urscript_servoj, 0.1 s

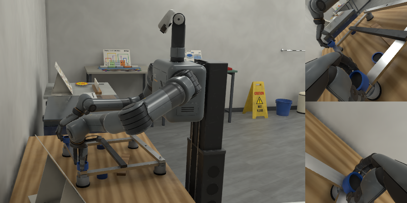R joints -5 48 -7 111 36 -59 18, 523 -384 100, -1 0 -100, 100 6 -1, 46, tips 16 16 123, 26 78 125, 6 77 124, -15 72 121. L joints 61 49 -80 108 89 -43 -34, 467 -6 99, 2 1 -100, 11 99 1, 45, tips 17 -16 123, 26 -78 125, 6 -78 125, -15 -72 121. Torso joints 734. Base. Camera 546 1445 712, -25 -94 -22, -97 25 3
servoj([-0.0919, 0.8443, -0.1248, 1.9372, 0.6343, -1.0306, 0.3112]) # right
rq_move(134) # right
set_thumb([0.016, 0.016, 0.123]) # right
set_index([0.026, 0.078, 0.125]) # right
set_middle([0.006, 0.077, 0.124]) # right
set_ring([-0.015, 0.072, 0.121]) # right
servoj([1.0623, 0.8603, -1.3951, 1.8932, 1.5552, -0.7431, -0.5894]) # left
rq_move(135) # left
set_thumb([0.017, -0.016, 0.123]) # left
set_index([0.026, -0.078, 0.125]) # left
set_middle([0.006, -0.078, 0.125]) # left
set_ring([-0.015, -0.072, 0.121]) # left
set_torso([0.734])
set_base([0.000, 0.000, 0.0000])

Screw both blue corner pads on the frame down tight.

servoj([-0.0609, 0.6598, -0.1644, 1.9347, 0.2023, -1.2409, 0.7758]) # right
rq_move(175) # right
set_thumb([0.018, 0.027, 0.122]) # right
set_index([0.025, 0.071, 0.124]) # right
set_middle([0.006, 0.074, 0.124]) # right
servoj([1.0873, 0.7363, -1.3242, 1.6933, 1.8330, -1.0123, -1.1197]) # left
rq_move(176) # left
set_thumb([0.017, -0.026, 0.122]) # left
set_index([0.026, -0.071, 0.124]) # left
set_middle([0.006, -0.075, 0.124]) # left
set_base([0.000, 0.000, 0.0003])
